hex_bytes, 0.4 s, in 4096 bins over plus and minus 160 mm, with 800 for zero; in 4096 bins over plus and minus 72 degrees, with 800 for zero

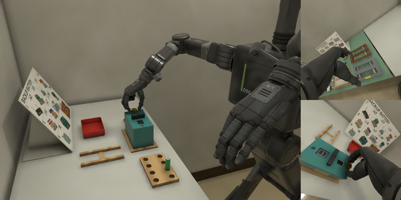R -77 503 996, 0 100 0, -96 0 -27, 32, tips 15 23 124, 24 70 125, 6 70 126, -10 41 66, -22 39 60. L 184 287 395, 0 100 0, 91 0 42, 96, tips 15 12 123, 21 -106 124, 4 -106 125, -13 -107 122, -28 -104 102. Base. Camera 627, 0 42 91, 100 0 0

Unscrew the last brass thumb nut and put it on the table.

80180A803806802CF8AB68008008008008008008008008008008008008008008007FA7FC803800800800000800800800800800800800800800800800800800800800800800800
